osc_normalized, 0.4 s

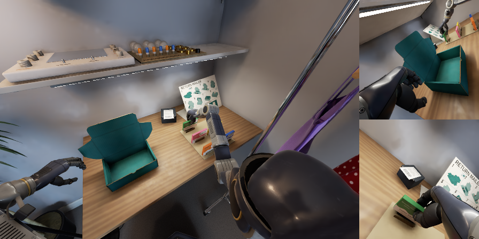R 617 -443 92, 17 0 -99, 99 0 17, 9, tips 15 33 124, 21 57 125, 4 58 125, -13 57 121, -27 58 109. L 538 197 150, 24 -28 -93, -60 71 -37, 33, tips 14 -23 124, 21 -70 125, 4 -70 125, -13 -72 122, -28 -73 110. Base. Camera 107 -45 651, 66 -40 -64, -52 -86 0

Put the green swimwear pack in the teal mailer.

[-0.023, 0.056, 0.398, 0.001, 0.016, 0.007, 1.00, 0.000, 0.000, 0.000, 0.000, 0.000, 0.000, 0.000, 0.000, 0.000, 0.000, 0.000, 0.000, -0.001, 0.007, -0.001, 0.000, 0.000, 0.000, 0.000, 0.000, 0.000, 0.33, 0.000, 0.000, 0.000, 0.000, 0.000, 0.000, 0.000, 0.000, 0.000, 0.000, 0.000, 0.000, 0.000, 0.000, 0.000, 0.000, 0.000, 0.000]
